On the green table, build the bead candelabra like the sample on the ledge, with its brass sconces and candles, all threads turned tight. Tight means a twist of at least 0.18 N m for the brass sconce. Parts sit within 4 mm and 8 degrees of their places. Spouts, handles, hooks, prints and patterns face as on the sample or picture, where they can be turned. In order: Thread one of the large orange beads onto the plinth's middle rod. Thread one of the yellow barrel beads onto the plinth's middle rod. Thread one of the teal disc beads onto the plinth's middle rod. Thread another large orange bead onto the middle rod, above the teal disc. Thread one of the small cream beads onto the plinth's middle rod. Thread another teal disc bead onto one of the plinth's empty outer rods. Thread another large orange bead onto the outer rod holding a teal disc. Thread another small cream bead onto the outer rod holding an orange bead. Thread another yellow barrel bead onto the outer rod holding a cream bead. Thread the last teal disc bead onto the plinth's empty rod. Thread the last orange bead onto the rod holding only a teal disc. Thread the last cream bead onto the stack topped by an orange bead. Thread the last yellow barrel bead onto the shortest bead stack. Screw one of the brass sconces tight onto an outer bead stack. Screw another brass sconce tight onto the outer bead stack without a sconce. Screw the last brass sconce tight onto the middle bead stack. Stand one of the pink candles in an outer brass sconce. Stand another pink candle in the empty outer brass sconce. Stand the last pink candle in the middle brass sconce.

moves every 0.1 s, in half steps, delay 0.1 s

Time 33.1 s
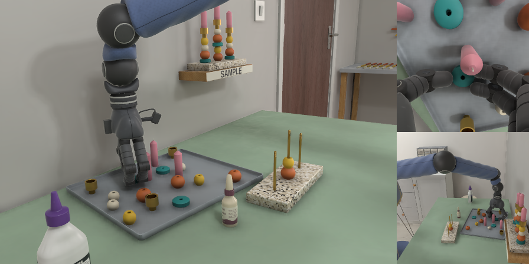C515 R459580441500600500541500409026t500474659i515522660m485522660e561451449

R500436498
R504414499
R514402497
R539406492e541446515
R567422489500502500500e559450531
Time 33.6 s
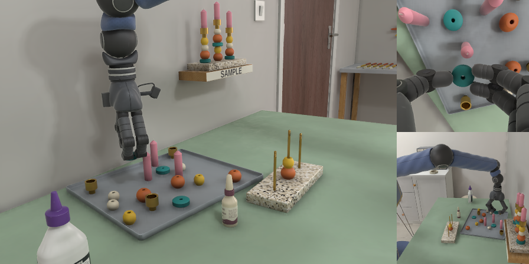C515 R460563441500600500541500409026t500474659i515522660m485522660e565442450

R585440487e569460538
R593450485
R597458484
R599462484
R601466485e577484537
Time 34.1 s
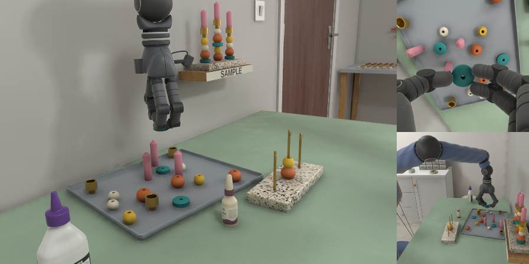C515 R484546438499600501540501408026t500474659i515522660m485522660e590429463

R601468483e579484534
R603472483e578490532
R603474483e580496532
R603476483e579500530
R603478483e579504528
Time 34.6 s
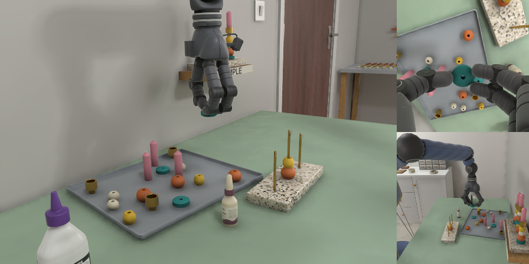C515 R512538434499600501540501408026t500474659i515522660m485522660e613426472

R605480482e583506527
R603484483e582510525
R603488483e582514523
R599492484e579514520
R579498487e564504511
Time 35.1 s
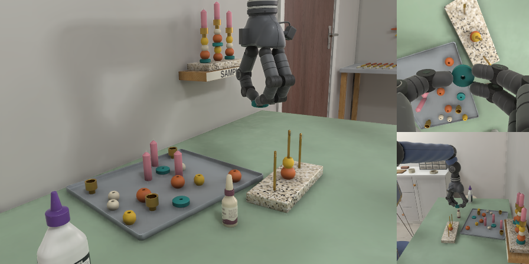C515 R536535430498600501540501408026t500474659i515522660m485522660e632427477

R555504488e542492502
R529506493e520492499
hold
hold
hold
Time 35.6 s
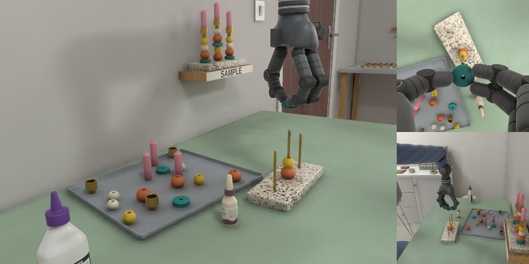C515 R549535428499600500540500408026t500474659i515522660m485522660e642426478

hold
hold
R501518498
R501540496500498500500
R503548495
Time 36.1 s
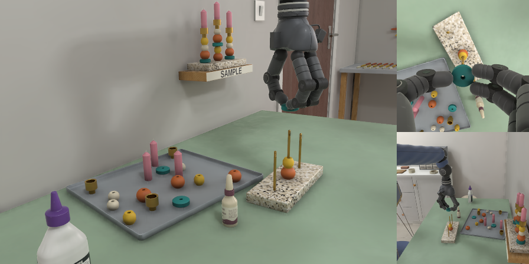C515 R549538428500600500540500408026t500474659i515522660m485522660e642426478

R501542498
R501530498e495514505
R501520498
R501512498
R501510498
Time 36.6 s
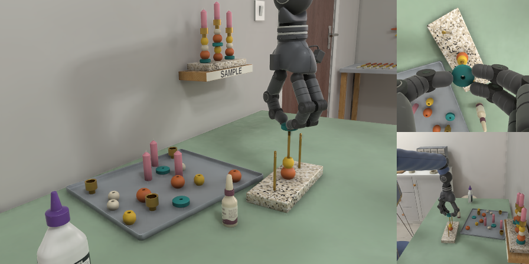C515 R549548428500600500541500409026t500474659i515522660m485522660e639430480

hold
R501500498
hold
hold
R500524498
R500550498
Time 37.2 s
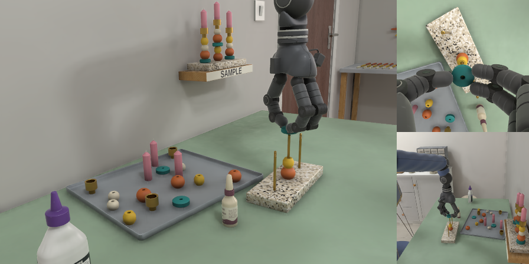C515 R549550428500600500541500409026t500474659i515522660m485522660e639432480

R501558498
R501548498e489522505
R501532498
R501516498
R501506498
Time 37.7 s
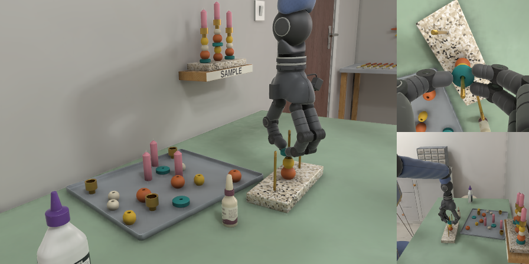C515 R549563428500600500541500409026t500474659i515522660m485522661e634438481

hold
R501498498
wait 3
R501498498t500502499i500498499m500498499
R501500498t500501500i500499500m500499500
Rt500498500i500502500m500502500
R501496498t500497500i500503500m500503500
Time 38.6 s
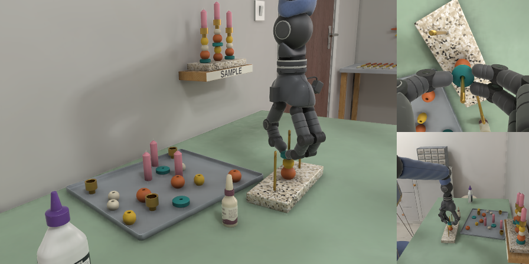C515 R549564428500600500541500409026t500474659i515522660m485522661e634438482

R500488498t500495500i500505500m500505500
R500478498i500507500m500507500
R500460498
R493440498
R473426498500498500500e497462486
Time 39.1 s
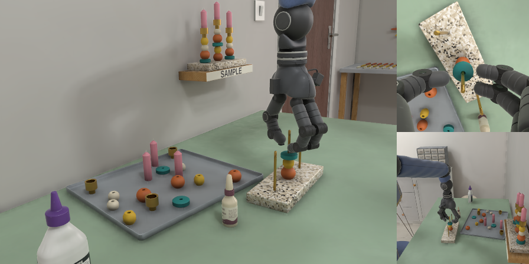C515 R549558428500600500541500409038t500469659i515529661m485529661e636437481

R451426502502494500500
R426442502502490500500
R410464504500490500500
R402486506500490500500e421484474
R402500506500488500500e417488471
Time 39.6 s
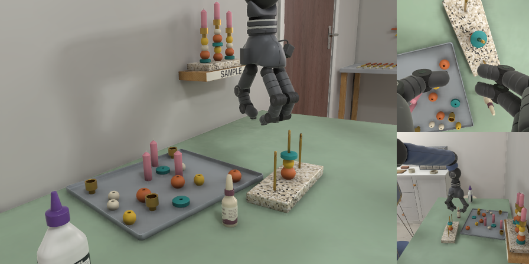C515 R531544429500600500547500412039t500469659i515530661m485530661e626427476

R404512503500488502500e417498473
R406524503500488502500e418510475
R408534504500488502500e418518475
R413544505500490502500e420526475
R417552504501490504500e422532476
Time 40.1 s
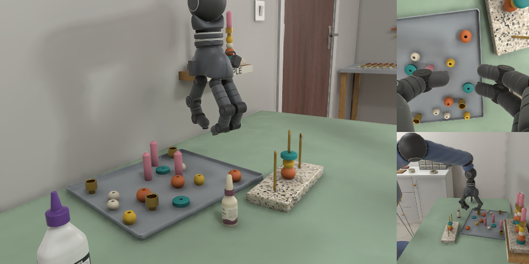C515 R503552431501600499557499418039t500469659i515530661m485530661e598427466

R425560504503490503500
R437570503503492503500
R453576501500494502500e447566495
R473566500e469572508
R488552501e484562512
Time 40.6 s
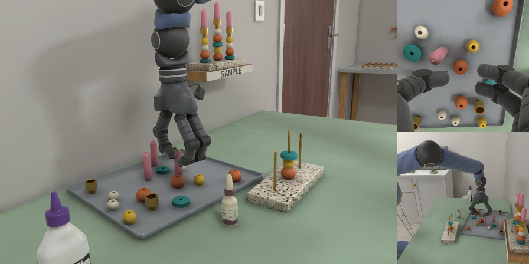C515 R488568432501600500563499422039t500469659i515530661m485530661e584436462

R498526499e496530507
Re499510502
R501496498
hold
hold
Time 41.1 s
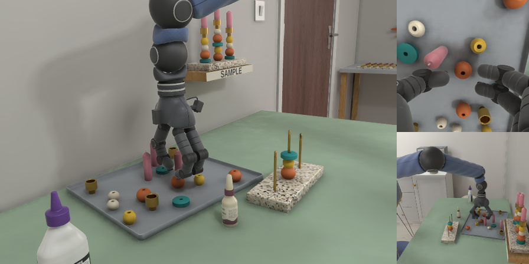C515 R487574432500600500563500422039t500469659i515530661m485530661e582443463

hold
hold
R502498500
hold
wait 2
R499512496
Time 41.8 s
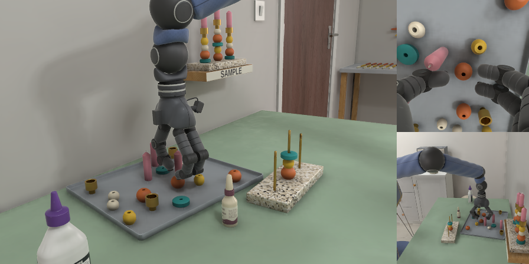C515 R487574433500600500562500422039t500469659i515530661m485530661e582443463

R497526497
R500532498
R502528500
R501518498
R501510498
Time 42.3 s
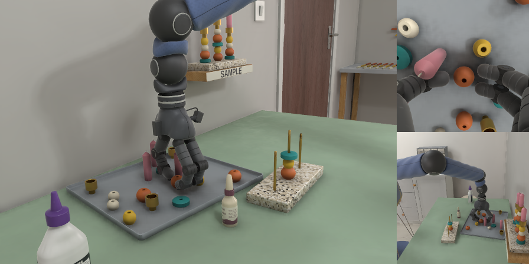C515 R487581432500600500562500422039t500469659i515530661m485530661e580447463

hold
hold
hold
Rt500508500i500494500m500494500
hold
hold
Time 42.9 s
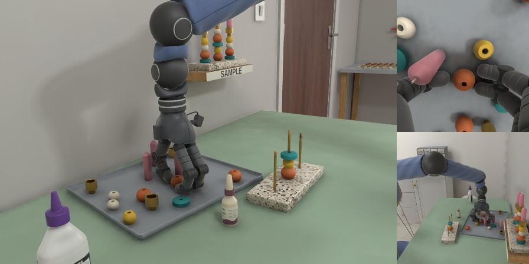C515 R487582432500600500562500422037t500470659i515529661m485529661e580448464

Ri500494500m500494500
Rt500498500i500494500m500494500
Rt500497499i500499499m500499499
Rt500499499i500500499m500500499
Rt500502498m500500499
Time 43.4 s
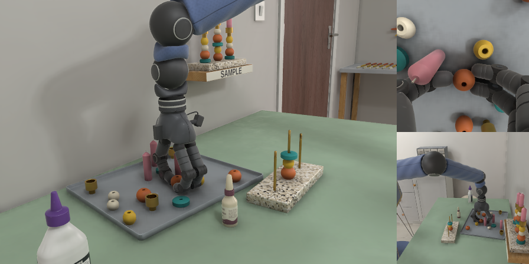C515 R487582432500600500562500422026t500473659i515522660m485522660e580448464

R500494498t500503499i500498499m500498499
R500486498
R500466498i500497499m500497499
R501440498
R508416498500498500500t500502500e520456499
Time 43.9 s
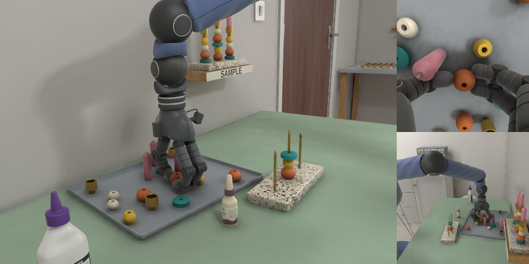C515 R486579432500600500562500422024t500475658i515521660m485522660e580447464

R520402497500496500500e532448502
R540404496500492500500e546450509
R566418494500488500500e563458520
R587434493500484498500e575468527
R595444493500482498500e581472527
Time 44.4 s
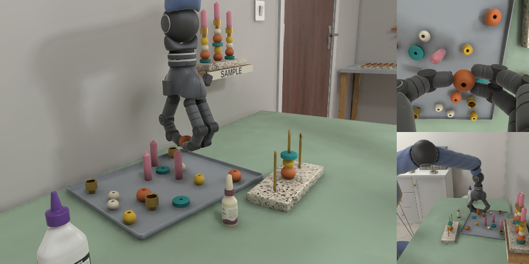C515 R495557432499600500567501426024t500475659i515521660m485521660e593433466

R599452492500482498500
R601456491500482498500
R601460491500482498500
R605464491500482498500e588494523
R605468491500482498500e590496521
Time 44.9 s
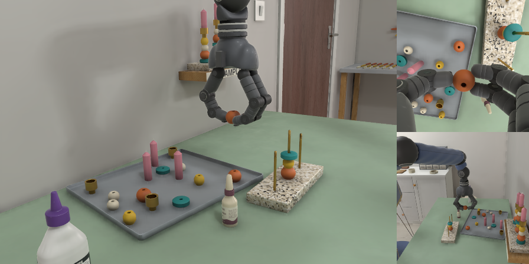C515 R522544430498600500578501438024t500475659i515521660m485521660e617428474

R605474491500480498500e592504521
R593484491499482496500
R571498495499488496500
R542504496500492498500
R517504496
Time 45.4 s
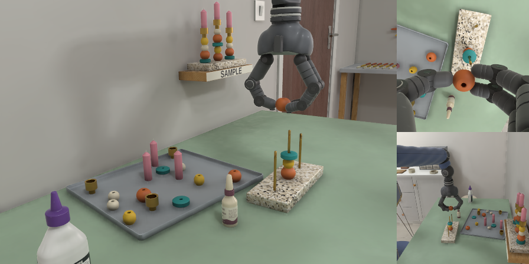C515 R547539429499600500587501451024t500475659i515521660m485521660e640429479

hold
R501498498
R501496498501500498500
hold
hold
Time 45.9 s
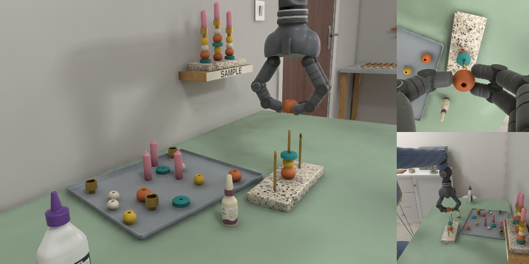C515 R549540429500600500588500452024t500475659i515521660m485521660e641430480

R501514498
R503530497
R504536499e498518507
R501532498e498516507
R499522496e500518508
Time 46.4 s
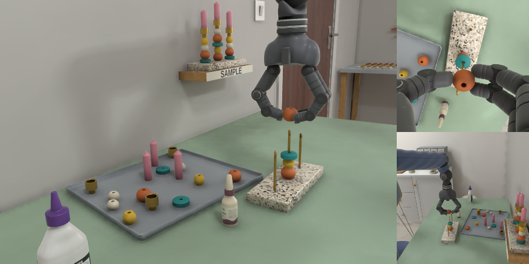C515 R549546429500600500588500452024t500475659i515521660m485521660e639432480

R501514498e501514506
R501510498e503508503
R501508498
hold
Rt500503498i500499500m500498500
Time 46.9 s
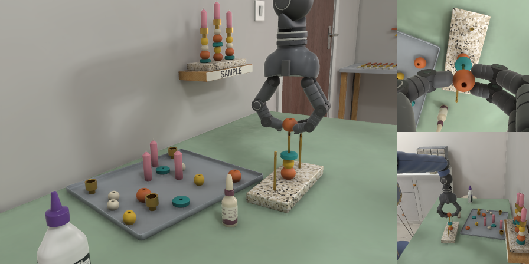C515 R549550429500600500588500452023t500475659i515521660m485521660e638434481

hold
hold
R500520498
R501540498
R501544498
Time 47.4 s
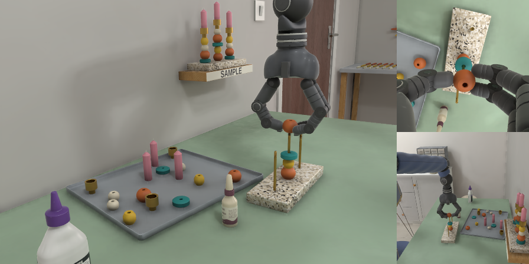C515 R549554429500600500588500452023t500476658i515521660m485521660e636436481

R501536498
R501524498e497514505
R501514498t500501500e501508504
Re503508503
hold
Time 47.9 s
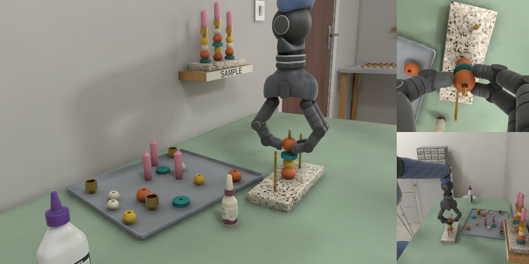C515 R549562429500600500588500452023t500476658i515521660m485521660e635439482

hold
hold
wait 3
R501498496t500501500i500499500m500499500
Rt500501500i500499500m500499500
R500498498t500498500i500502500m500502500
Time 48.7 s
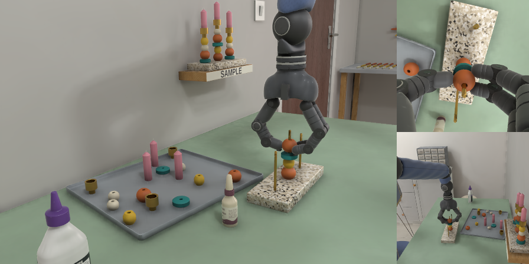C515 R549562428500600500588500452023t500476658i515521660m485521660e635439482

R500496498t500497500i500503500m500503500
R501488498i500504500m500503500
R501476498t500498500
R500454498t500499500m500502500e518482498
R496436499500498500500t500501500e519474495
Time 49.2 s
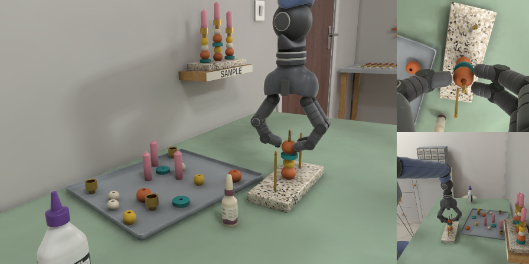C515 R549559429500600500588500452030t500473658i515525660m485524661e635438482

R472428511500482500500t500501500e504470491
R444432524500462500500e480464484
R422452534500448498500e456468482
R411476539500440500500e441478480
R405496540500436500500e433486479
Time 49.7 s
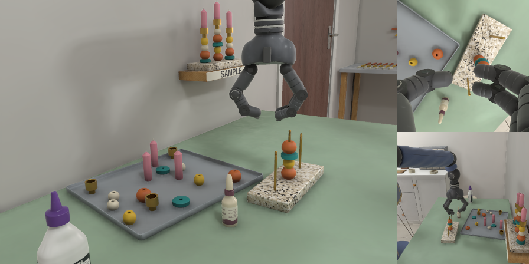C515 R536543434500600500598500481030t500473658i515525660m485525661e632429478

R405506542500436502500e429492479
R407514542500438502500e429496479
R407520542501438504500
R413532538501440504500
R415540538501442504500e427540489
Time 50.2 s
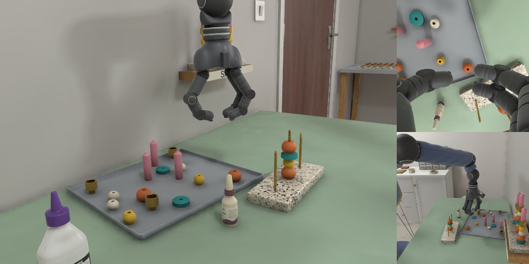C515 R510547446501600499592500539030t500473658i515525660m485525661e612426472

R420550536502444501500e427548489
R424560533502448501500e430560491
R436570526501458504500e439570496
R452580522501466504500e450566498
R472572513503480503500e465552498
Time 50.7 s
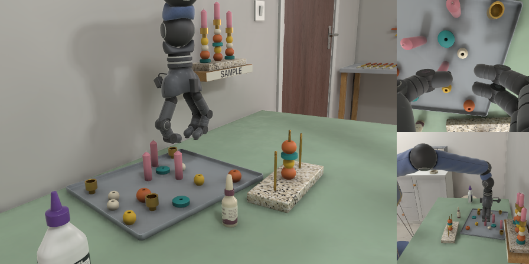C515 R489566456501600499562500578030t500473658i515525660m485525661e590441468

R489554505502492501500e483548504
R498528500e496536507
R501508498500500502500
hold
R501498498
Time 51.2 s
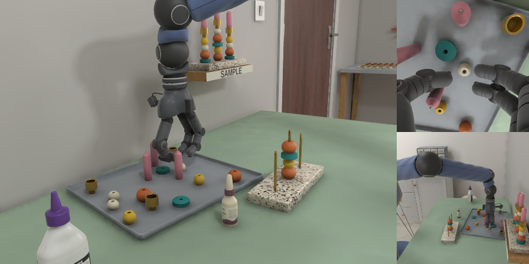C515 R487574457500600499559500581030t500473658i515525660m485525661e588447468

hold
hold
R502498500
hold
hold
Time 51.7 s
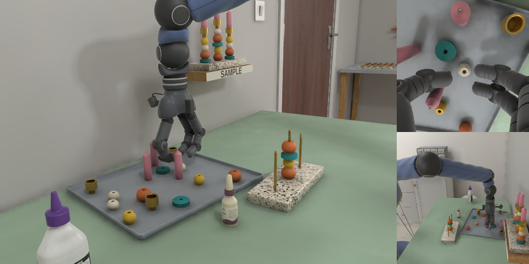C515 R487574457500600500559500581030t500473658i515525660m485525661e588447468

hold
R501512498
R501526498
R501532498
R500526498
R501518498
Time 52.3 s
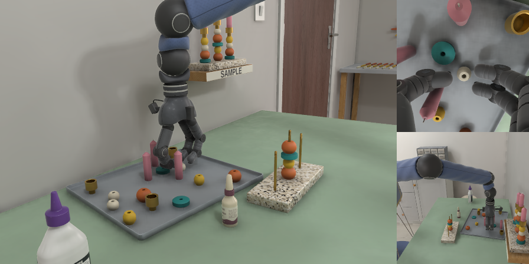C515 R487579457500600500559500581030t500473658i515525660m485525661e587450469

R501510498
R501502498
hold
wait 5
Rt500505500i500495500m500495500
hold
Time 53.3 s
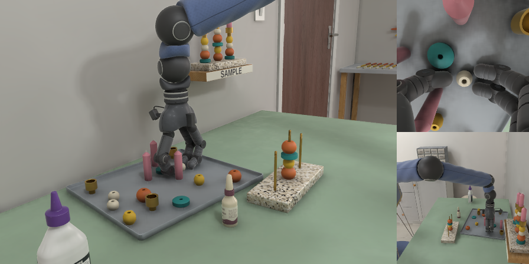C515 R487582457500600500559500581029t500473658i515525660m485525660e587452469

Ri500495500m500495500
Rt500503501i500495500m500494500
Ri500495500m500495500
Rt500503500i500495500m500494500
Rt500500499i500495500m500494500
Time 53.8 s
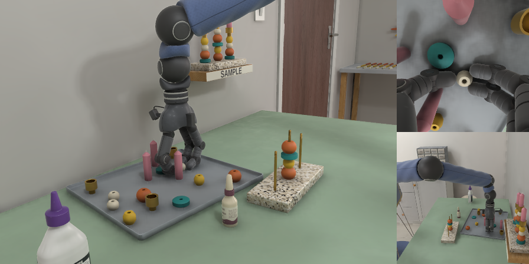C515 R487582457500600500559500581017t500479659i515518660m485518661e587452469

Ri500499499m500499499
R501496498t500502498i500499498m500499498
Ri500500499
R500492498t500504499i500499500m500498499
R500484498i500498500
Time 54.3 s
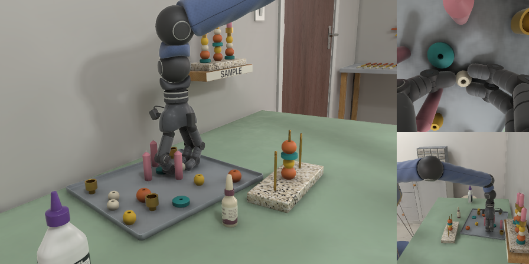C515 R487582457500600500559500581015t500479658i515516659m485516660e587452469

R501468498
R501450498
R503428497
R507410494e513454495
R524406488
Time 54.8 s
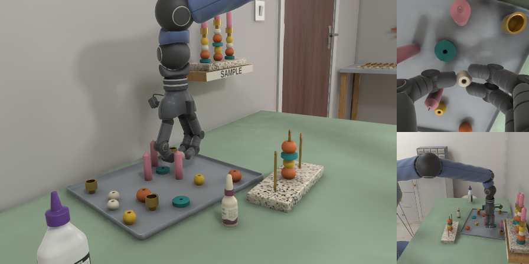C515 R487572457500600500559500581014t500480658i515516660m485516660e589447469

R551420473
R574440465
R583450461
R586456458
R588460456e566484519
